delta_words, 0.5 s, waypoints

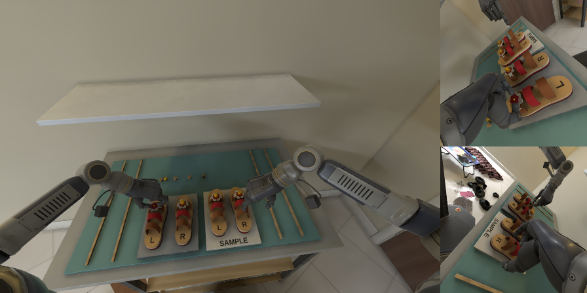R 120 531 277, 0 100 0, -99 0 -12, 43, tips 15 7 125, 15 87 125, 7 43 74, -10 40 66, -22 39 59. L -237 584 310, 0 100 1, -97 0 -23, 11, tips 17 -28 107, 18 -64 108, 6 -45 64, -10 -42 58, -22 -41 53. Base. Camera 669, 0 68 73, 100 0 0

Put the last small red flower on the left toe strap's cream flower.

R right 0 close 1t500499500m500500500r500500500l500500500 L right 0 open 1t500501500i500499500m500500500r500500500l500500500 B500500500
